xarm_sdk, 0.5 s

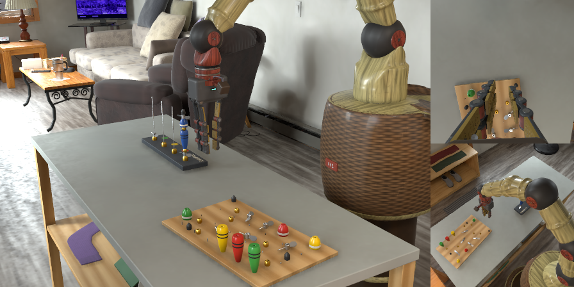R 628 57 174, 0 -1 -100, -99 -15 0, 24. Base. Camera 1149 1339 628, -37 -88 -31, -92 39 -3
arm.set_servo_cartesian([627.7, 57.5, 174.0, 179.7, -0.5, -81.7])
arm.set_gripper_position(155)
base.move(0.0, 0.0, 0.0)

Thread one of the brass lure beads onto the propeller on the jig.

arm.set_servo_cartesian([631.1, 168.2, 118.4, 179.8, 0.0, -83.9])
